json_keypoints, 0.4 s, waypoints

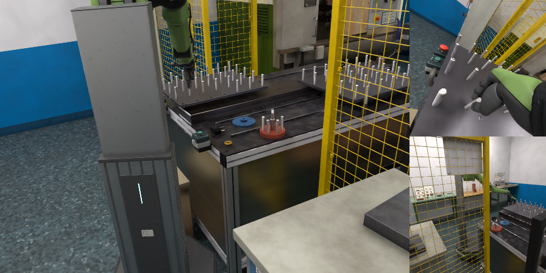R 684 -134 152, 3 -2 -100, 100 7 3, 7, tips 15 34 124, 23 54 126, 7 58 125, -10 40 64. Base. Camera -1259 -327 747, 90 6 -43, 3 -100 -7
{"arm": {"points": [680.0, -131.6, 271.4, 670.8, -134.9, 151.1, 697.6, -132.9, 152.0], "thumb": [15.2, 34.2, 124.2], "index": [23.4, 54.4, 125.6], "middle": [6.5, 57.9, 125.4], "ring": [-9.8, 40.4, 64.0]}, "base": [0.0, 0.0, 0.000]}

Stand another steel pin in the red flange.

{"arm": {"points": [676.3, -136.5, 300.8, 670.3, -139.6, 180.6, 690.2, -138.3, 181.2], "thumb": [15.3, 39.1, 123.2], "index": [23.0, 52.1, 125.2], "middle": [6.5, 53.8, 124.9], "ring": [-9.8, 40.8, 61.7]}, "base": [0.0, 0.0, 0.001]}
